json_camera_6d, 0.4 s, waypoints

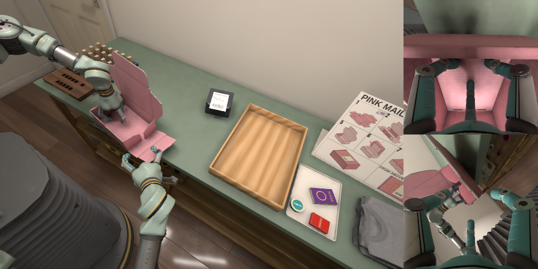R -212 86 669, -41 -41 81, -74 67 -4, 84, tips 0 -50 146, 43 25 146, -43 25 146. L -383 -78 854, -6 58 81, 17 -79 59, 52, tips 0 37 146, 29 -17 144, -28 -17 145. Base. Camera 680, 7 -59 -80
{"right": {"position": [-0.212, 0.086, 0.669], "rotation": [0.533, 0.616, 0.581, -0.739, 0.673, -0.035], "gripper": 0.084, "thumb": [0.000, -0.050, 0.146], "index": [0.043, 0.025, 0.146], "middle": [-0.043, 0.025, 0.146]}, "left": {"position": [-0.383, -0.078, 0.854], "rotation": [-0.984, -0.170, 0.048, 0.166, -0.793, 0.586], "gripper": 0.052, "thumb": [0.000, 0.037, 0.146], "index": [0.029, -0.017, 0.144], "middle": [-0.028, -0.017, 0.145]}, "base": [0.000, 0.000, 0.000]}

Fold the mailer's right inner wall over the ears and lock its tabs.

{"right": {"position": [-0.196, 0.036, 0.665], "rotation": [0.352, 0.756, 0.552, -0.848, 0.507, -0.153], "gripper": 0.085, "thumb": [0.000, -0.050, 0.146], "index": [0.044, 0.025, 0.146], "middle": [-0.044, 0.025, 0.146]}, "left": {"position": [-0.387, -0.070, 0.863], "rotation": [-0.983, -0.176, 0.045, 0.167, -0.784, 0.597], "gripper": 0.062, "thumb": [0.000, 0.038, 0.146], "index": [0.034, -0.019, 0.146], "middle": [-0.034, -0.019, 0.147]}, "base": [0.000, 0.000, 0.000]}
